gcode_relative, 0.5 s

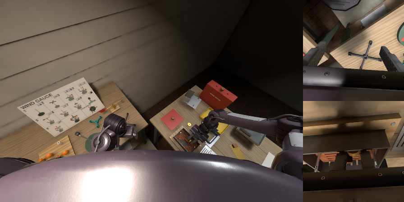R 297 -284 40, -31 37 -88, -77 -64 0, 25. L 269 148 234, 0 0 -100, 0 100 0, 110. Base. Camera 123 -1 843, 54 1 -84, 1 -100 0

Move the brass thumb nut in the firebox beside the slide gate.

T1 G91 G1 X-8.9 Y-34.9 Z57.7 A-9.3 B-7.6 C0.5 S15.7
T2 G91 G1 X0.3 Y0.2 Z-0.1
